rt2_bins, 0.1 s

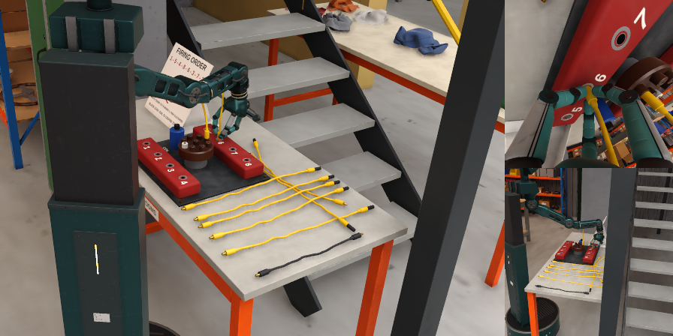R 522 -289 935, -21 42 -88, -51 72 47, 13, tips 0 -12 151, 13 7 151, -15 8 152. Base. Camera -1489 -390 1952, 87 -1 -50, 2 -100 6

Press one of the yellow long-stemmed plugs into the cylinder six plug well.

0 128 128 129 128 128 128 231 128 126 128 129 129 128 128 128 128 128 128 128
